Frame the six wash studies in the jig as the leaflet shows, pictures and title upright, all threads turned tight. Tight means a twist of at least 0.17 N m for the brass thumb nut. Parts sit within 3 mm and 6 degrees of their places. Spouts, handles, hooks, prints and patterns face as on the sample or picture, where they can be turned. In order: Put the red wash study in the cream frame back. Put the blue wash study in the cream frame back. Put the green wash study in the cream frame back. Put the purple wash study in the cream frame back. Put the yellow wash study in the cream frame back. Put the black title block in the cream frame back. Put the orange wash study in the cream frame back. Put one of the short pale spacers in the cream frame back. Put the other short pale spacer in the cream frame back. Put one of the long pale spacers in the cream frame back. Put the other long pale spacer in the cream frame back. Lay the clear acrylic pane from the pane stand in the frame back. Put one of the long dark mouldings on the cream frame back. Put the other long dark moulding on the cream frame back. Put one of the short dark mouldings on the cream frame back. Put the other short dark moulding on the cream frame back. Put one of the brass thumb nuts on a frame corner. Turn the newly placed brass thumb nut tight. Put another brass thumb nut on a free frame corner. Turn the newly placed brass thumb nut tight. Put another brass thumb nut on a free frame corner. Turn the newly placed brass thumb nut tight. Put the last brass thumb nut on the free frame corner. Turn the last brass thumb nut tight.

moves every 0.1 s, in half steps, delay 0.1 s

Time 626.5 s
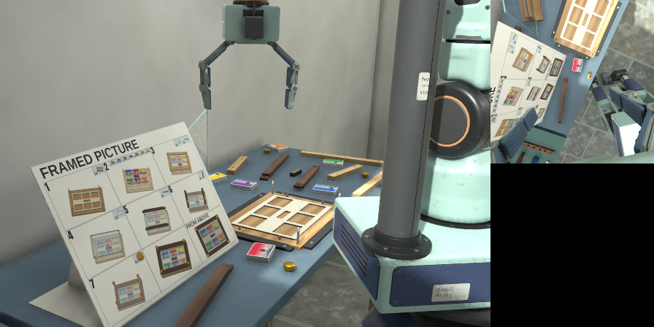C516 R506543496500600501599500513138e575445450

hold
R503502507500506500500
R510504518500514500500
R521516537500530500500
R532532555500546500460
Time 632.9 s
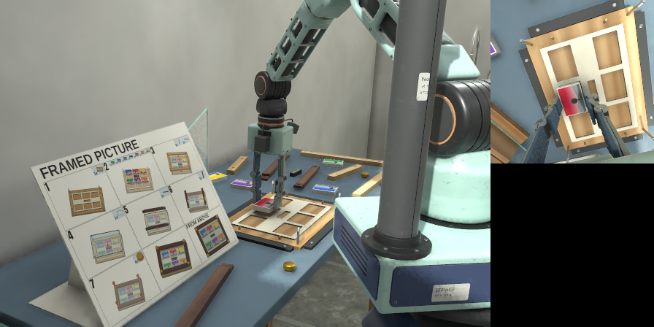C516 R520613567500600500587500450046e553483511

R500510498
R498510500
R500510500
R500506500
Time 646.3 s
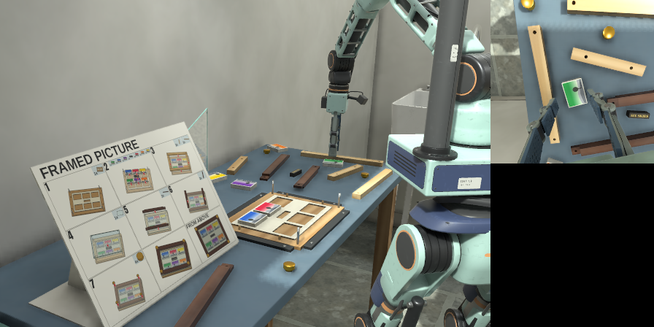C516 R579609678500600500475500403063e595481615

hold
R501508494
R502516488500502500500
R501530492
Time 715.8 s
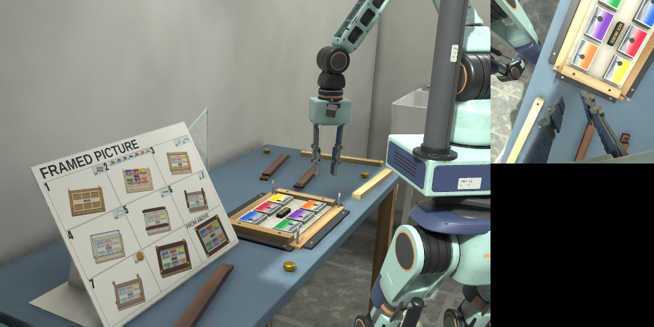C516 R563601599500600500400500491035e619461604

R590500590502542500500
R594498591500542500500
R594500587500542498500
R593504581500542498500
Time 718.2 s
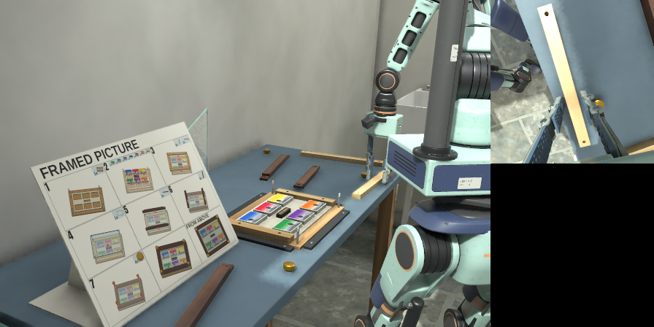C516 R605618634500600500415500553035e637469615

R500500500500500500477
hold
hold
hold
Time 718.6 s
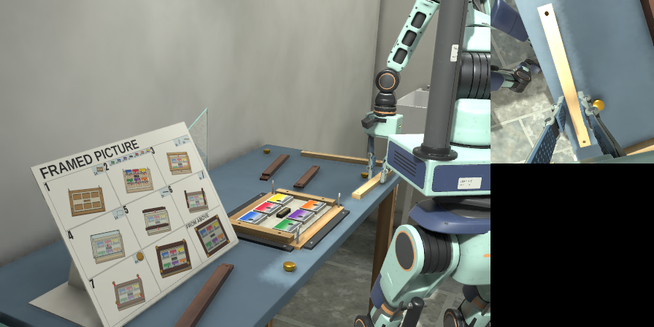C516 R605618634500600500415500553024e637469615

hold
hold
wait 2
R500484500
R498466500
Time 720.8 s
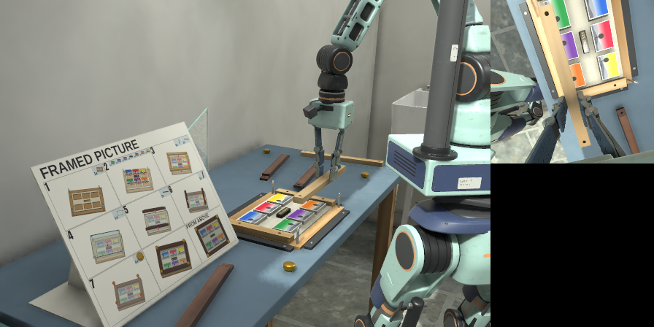C516 R555599570500600502413499550023e600456583

R495512426498498500500
R497522451
R499522478
R501516494e483512506
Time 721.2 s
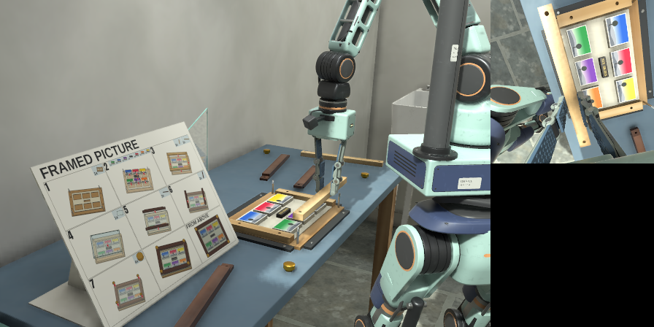C516 R554602556500600502413499549023e593458579

R500508500
hold
R500500500
hold
hold
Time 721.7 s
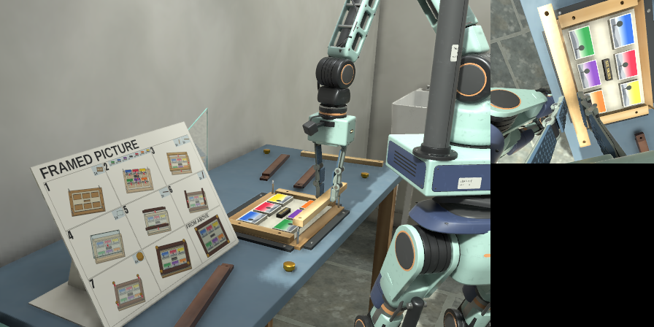C516 R554604556500600502413499549023e592459580

R496502499
R494506499
R496508499
R498510500
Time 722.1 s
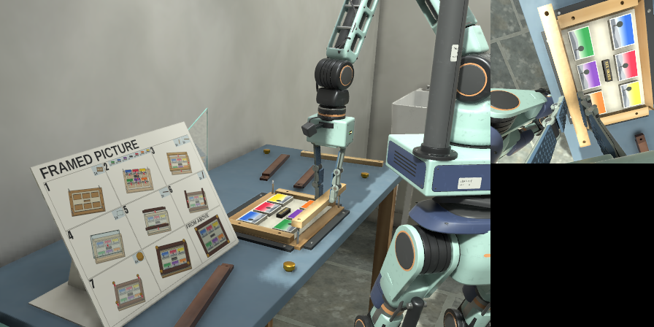C516 R553605556500600502413499549023e590460580

R500512500
R500512500
R500510500
R502510498
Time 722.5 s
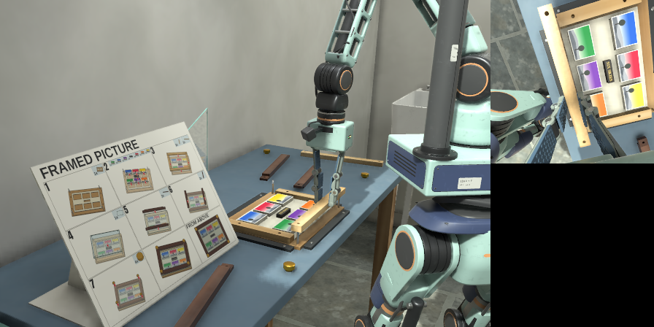C516 R553608556500600502413499549023e588461580

R502512498
R502512500
R502510500
R500510500
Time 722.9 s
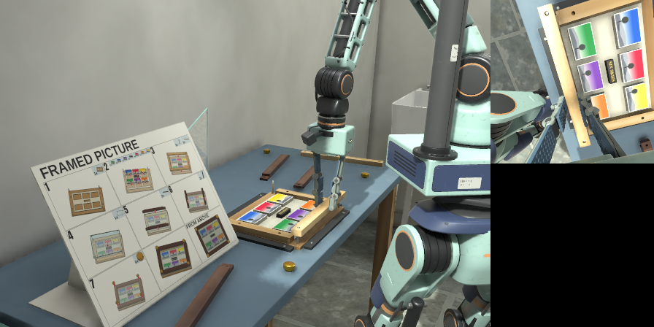C516 R553610556500600502413499549023e586462579

R500512498
R500512500
R500510500
R500510500498500500500
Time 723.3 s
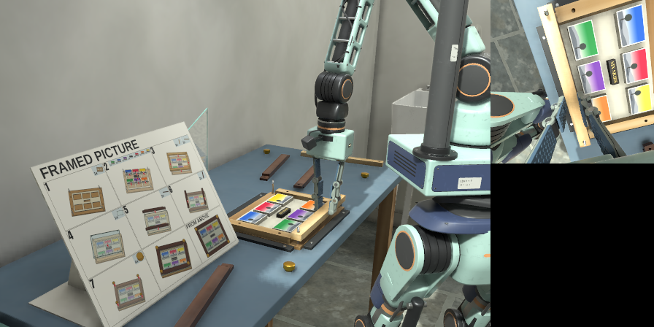C516 R553613556500600502413499549023e583464578

R500512500
R500512500
R500510500
R500510500
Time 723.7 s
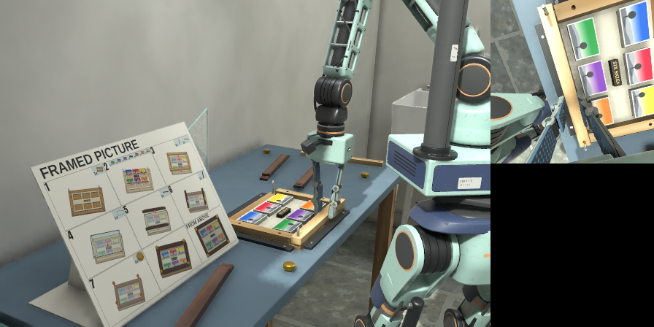C516 R553615556500600501413499549023e581465578

R500508500
hold
R502502500
hold
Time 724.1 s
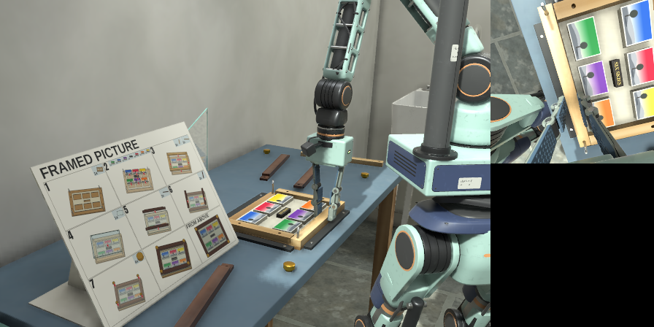C516 R553616555499600501413499549023e580466578

R502502500502500498510
R502502500502500498504
hold
hold
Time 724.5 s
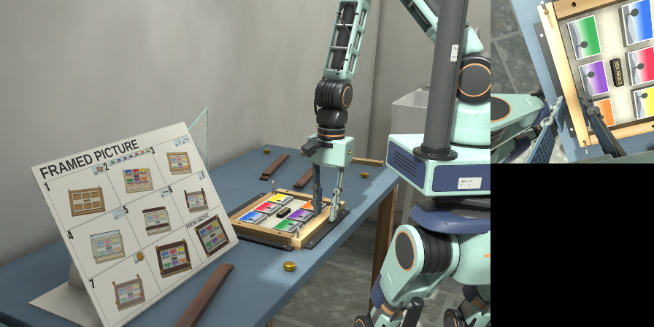C516 R553616556500600501413499549028e580466577

hold
hold
R500484502
R499466506500502500500
R500444524500508500500
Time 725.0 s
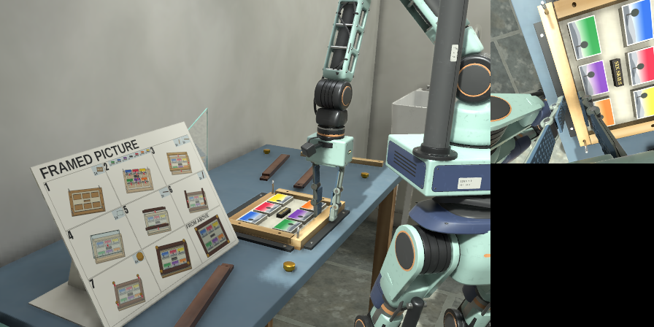C516 R553614556500600502413499549027e583464578

R503432547500516500513
R509448578500526500500
R511470603498532500500
R514488621498536500500
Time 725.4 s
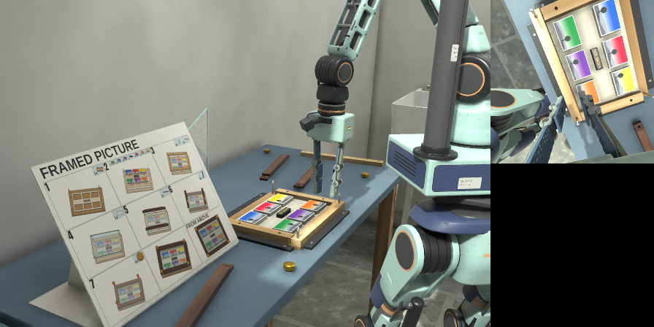C516 R555602568500600502421499562040e599457586

R517496630500538500500
R521500629502538500500
R525500629502540500500
R528500627500540500500
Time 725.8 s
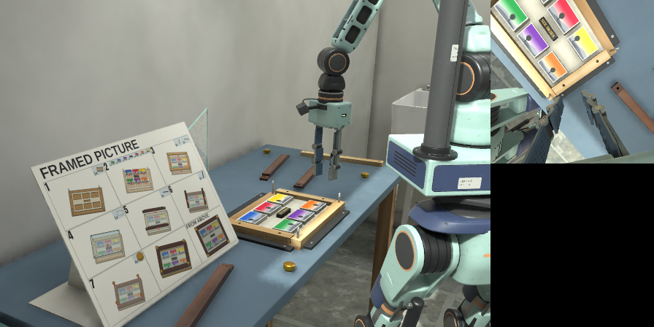C516 R559601596500600501442500581040e609458595

R530500628500538500500
R533502630502538500500
R536500627502538500500
R538500625502538500500
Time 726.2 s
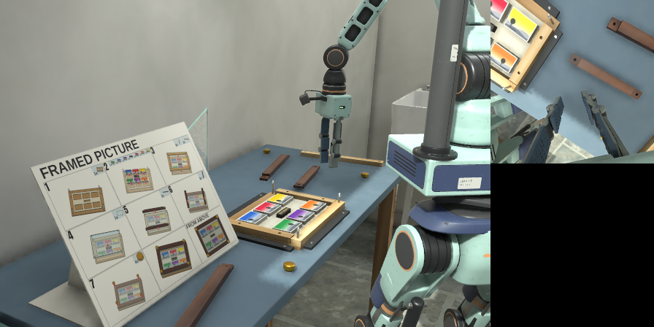C516 R567601624500600500468500595040e617462605

R542500624502538500500
R545500622502538500500
R547500622502538500500
R549502622500538500500
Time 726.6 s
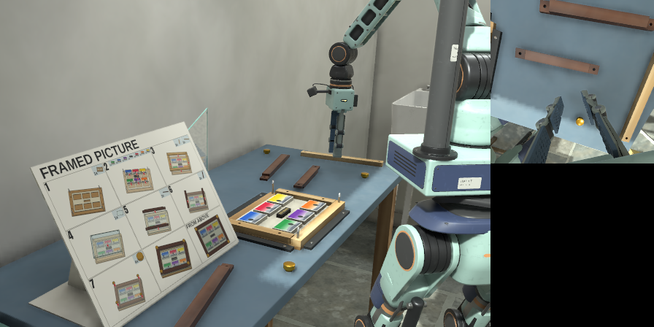C516 R576601651500600500497500600041e623468614

R551502621500538500500
R553504617502538498500
R553510609502538498500
R544526585502532500500e516548539
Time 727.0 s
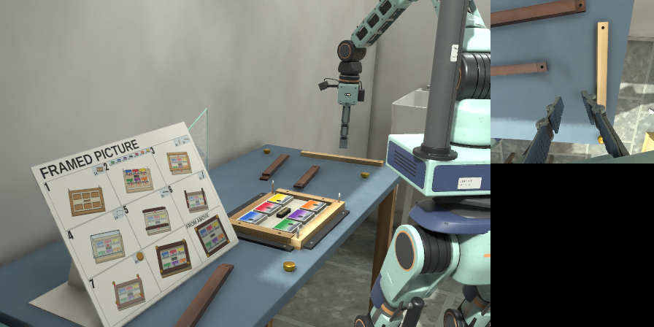C516 R588602677500600499526500597040e627477623

R533538564502524500500
R519534535502512500500
R506524515502504500500
R501512504
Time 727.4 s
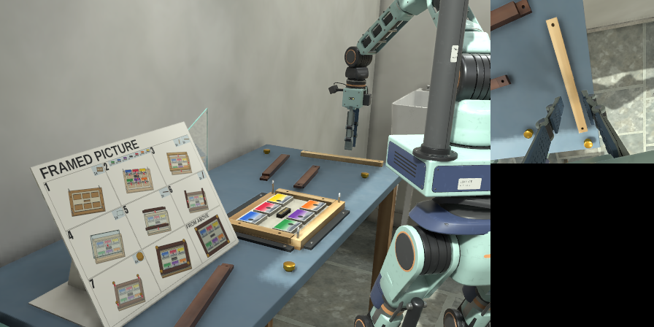C516 R595609688500600499540501592040e629485629

hold
hold
hold
R501508496
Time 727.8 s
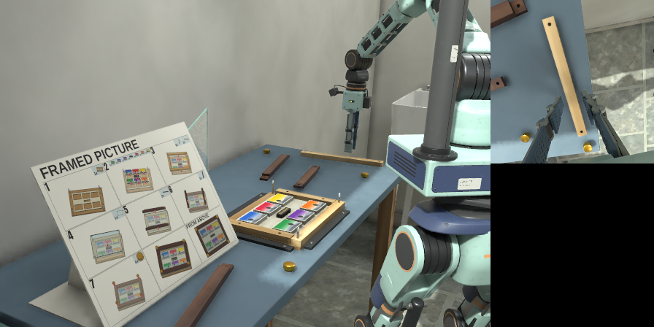C516 R595610689500600500540500592040e629485629

R501516492
R501528494
R500534498
R500530500
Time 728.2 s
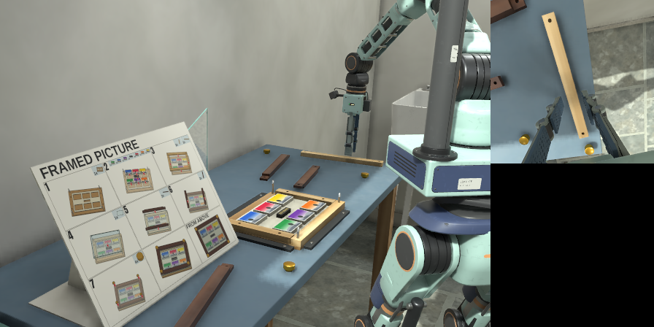C516 R595614688500600500540500592040e629488630

R498520500
R500510500
R500502500
hold
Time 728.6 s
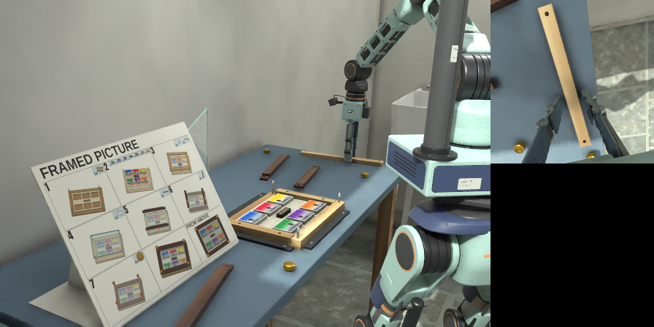C516 R595618688500600500540500592041e628489631

R500500500500500500472
hold
hold
hold
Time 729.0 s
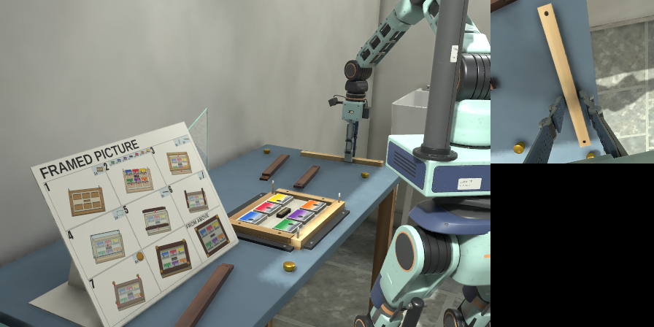C516 R595618688500600500540500592024e628489631

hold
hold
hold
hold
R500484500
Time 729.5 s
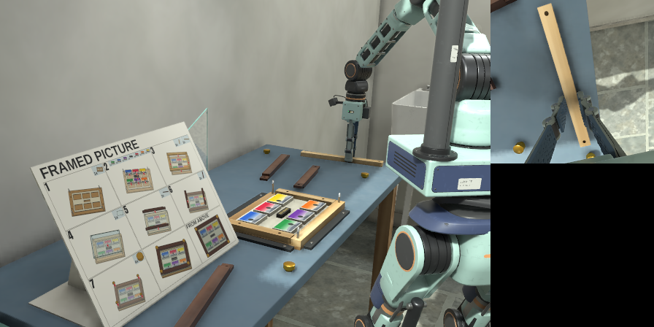C516 R595618688500600500540500592023e628489631

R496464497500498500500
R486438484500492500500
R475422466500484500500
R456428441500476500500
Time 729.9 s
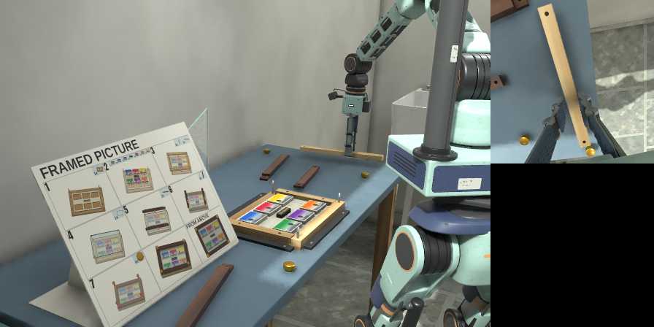C516 R593608685500600500536500593025e629481626

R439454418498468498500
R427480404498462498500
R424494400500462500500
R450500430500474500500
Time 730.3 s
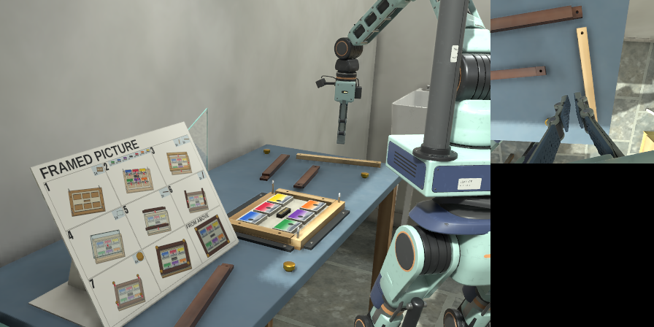C516 R579600667501600500512499599012e623472617

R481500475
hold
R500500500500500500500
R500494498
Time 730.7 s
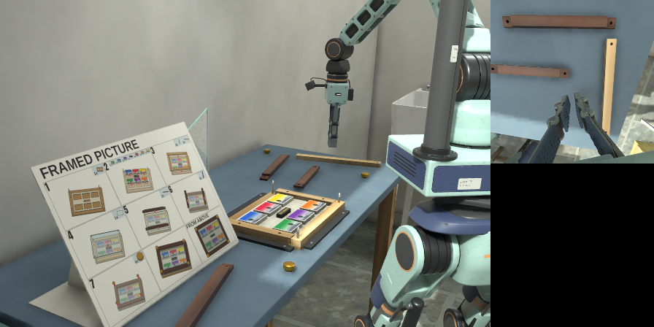C516 R574599661501600501504499600012e621471616

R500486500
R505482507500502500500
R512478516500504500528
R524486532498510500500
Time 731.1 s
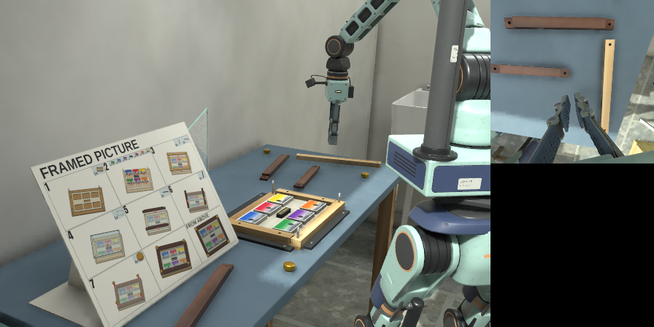C516 R575596662501600501505499600012e623469614

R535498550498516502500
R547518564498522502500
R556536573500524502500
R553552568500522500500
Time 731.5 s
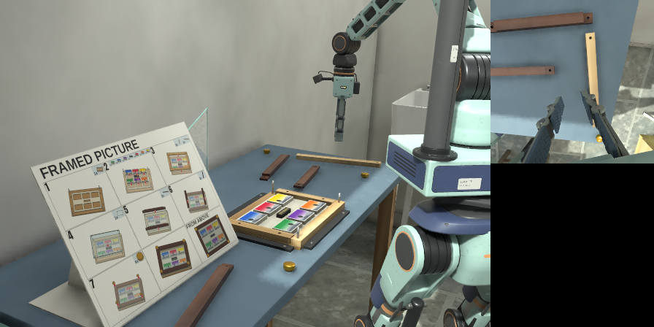C516 R584597673500600500518500598040e627475620

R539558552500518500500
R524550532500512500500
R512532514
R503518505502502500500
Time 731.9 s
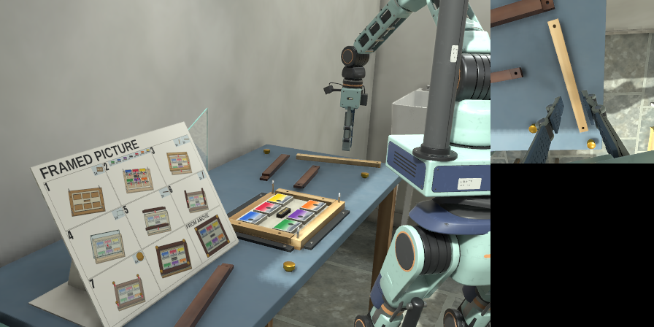C516 R591608683500600499529501596040e628483627

R500506502
hold
hold
hold
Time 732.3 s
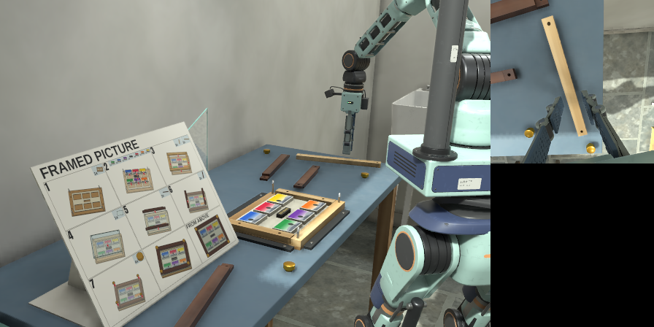C516 R591610684500600500529500596040e628483627

R501508496500498500500
R501516494
R501530496
R498536498
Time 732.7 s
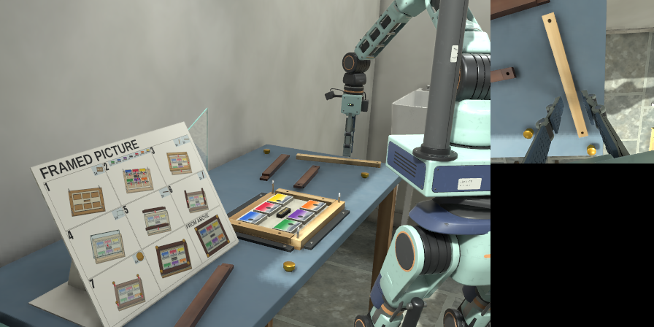C516 R592613683500600500528500596040e628485628

R500532498
R500522500
hold
hold
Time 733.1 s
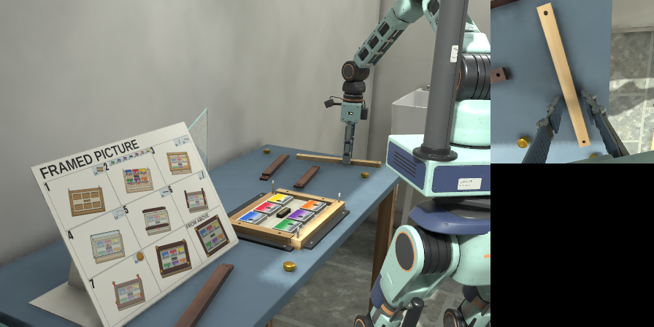C516 R592618683500600500528501596040e627488630

R500500500500500498472
hold
hold
hold
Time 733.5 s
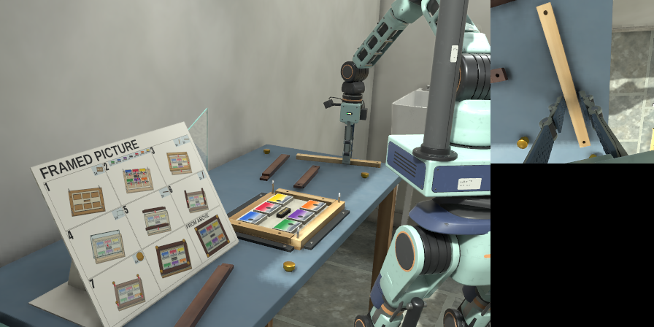C516 R591618683501600500528500596024e626488630

hold
hold
hold
hold
R500484500
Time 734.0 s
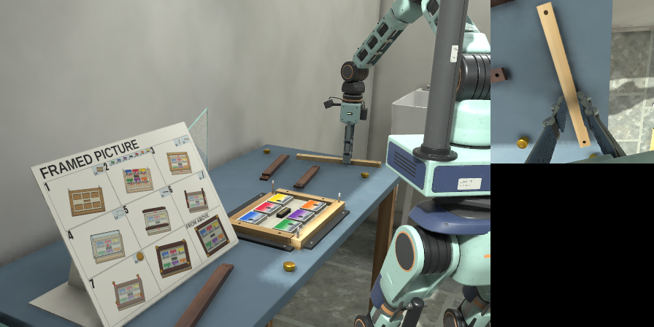C516 R592618683501600500528500596023e626488630

R498466498500498500500
R488440484500494500500
R476422468500488500500
R460426445500478500500
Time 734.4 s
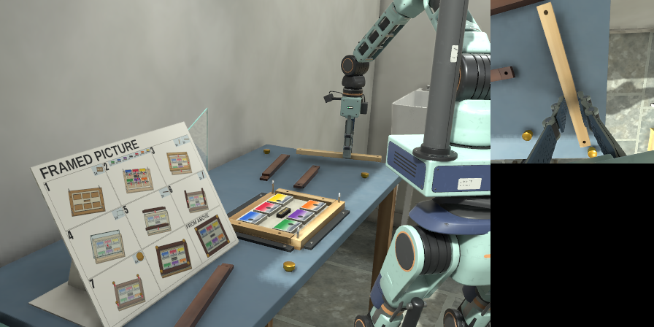C516 R590609681500600500526500597023e627479624

R442446425500470500500
R430474411500466500500
R424490402498464500500
R422498397498462500500
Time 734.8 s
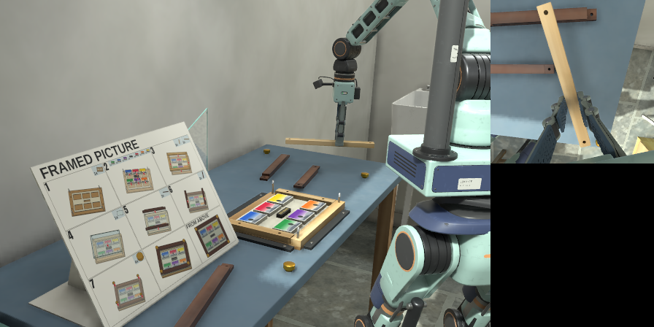C516 R577599664500600501503499600023e621471616

R424500398500462500500
R424500400500464500500
R424500400498464500500
R422500397498464500500
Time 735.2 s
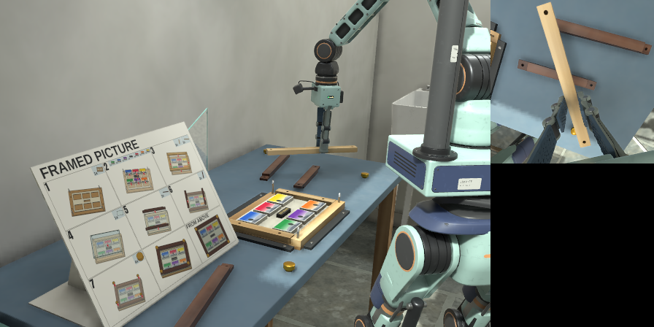C516 R559599642501600501475499597023e612468610

R422500397500464500500e458502484
R423500395500464502500e456504483
R422500397498462502500
R424500400498462500500
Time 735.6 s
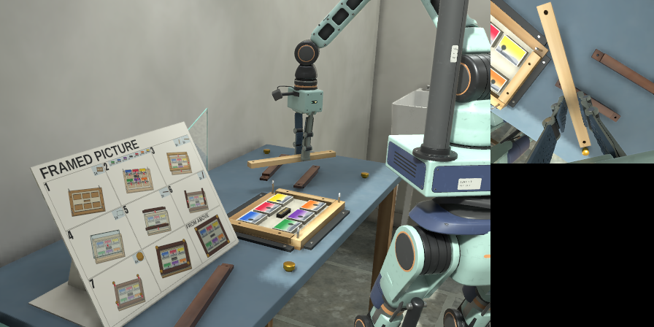C516 R542599619501600501449499586023e602468605

R424500400500464500500
R422498397500464502500
R424498400500464502500
R429500409500466502500
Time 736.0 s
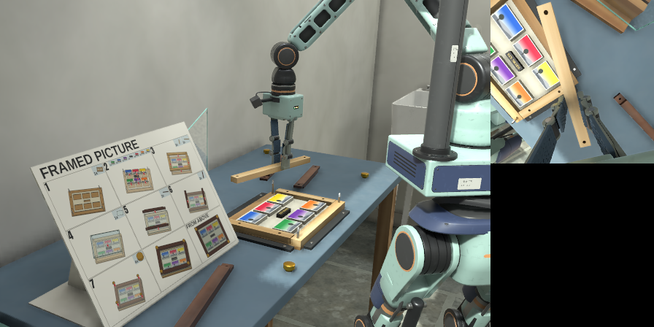C516 R525599597501600501427500568023e588472600

R439502418500468502500
R455510439498476502500
R470518459498484502500
R485520482500492502500
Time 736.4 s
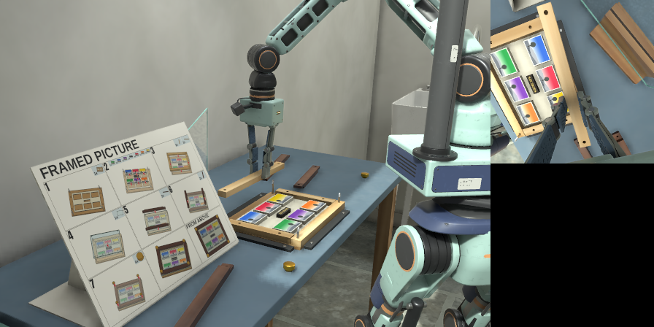C516 R513601581501600501414500552023e579477597

R495516495
R500508500500500500500
hold
hold
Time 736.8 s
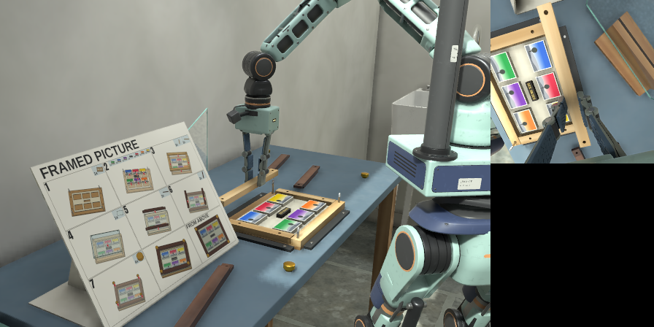C516 R511604580500600502413499549023e577478596

hold
R502502498
R505504497
R505508497
R502510498
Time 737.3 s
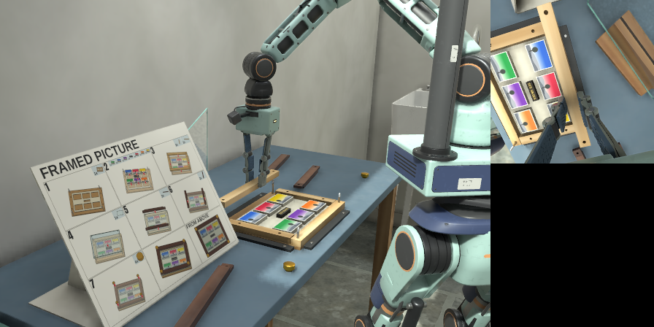C516 R512605579500600502413499550023e577478596

R500510500
R500510500
R500510500
R500512500
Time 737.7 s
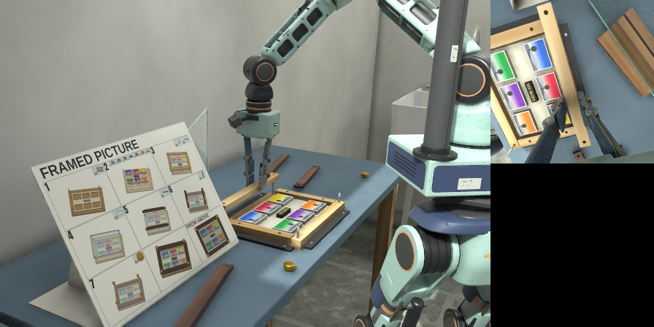C516 R512607579500600502413499549023e576480596

R498512500
R498512500
R500510502
R500510502
